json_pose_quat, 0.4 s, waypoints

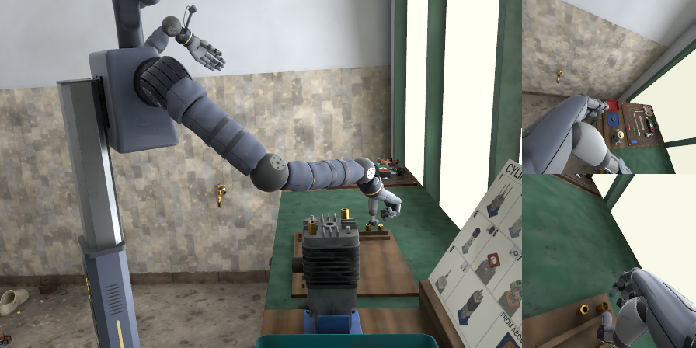R 653 -340 39, 0 0 -100, 99 16 0, 15, tips 17 26 106, 18 68 108, 6 44 74, -10 40 66, -21 39 60. L 478 370 555, 64 -54 -54, -44 -84 32, 96, tips 15 12 123, 21 -106 124, 4 -106 125, -13 -107 122, -28 -104 102. Base. Camera -273 -1347 576, 45 86 -26, 88 -48 -7
{"right": {"position": [0.653, -0.340, 0.039], "rotation": [0.001, 0.649, 0.761, 0.001], "gripper": 0.015, "thumb": [0.017, 0.026, 0.106], "index": [0.018, 0.068, 0.108], "middle": [0.006, 0.044, 0.074], "ring": [-0.010, 0.040, 0.066], "little": [-0.021, 0.039, 0.060]}, "left": {"position": [0.478, 0.370, 0.555], "rotation": [0.248, 0.868, -0.139, 0.408], "gripper": 0.096, "thumb": [0.015, 0.012, 0.123], "index": [0.021, -0.106, 0.124], "middle": [0.004, -0.106, 0.125], "ring": [-0.013, -0.107, 0.122], "little": [-0.028, -0.104, 0.102]}, "base": [0.000, 0.000, 0.000]}

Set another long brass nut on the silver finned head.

{"right": {"position": [0.654, -0.339, 0.020], "rotation": [0.001, 0.652, 0.758, 0.000], "thumb": [0.016, 0.026, 0.107], "index": [0.018, 0.069, 0.108]}, "left": {"position": [0.479, 0.371, 0.555]}}
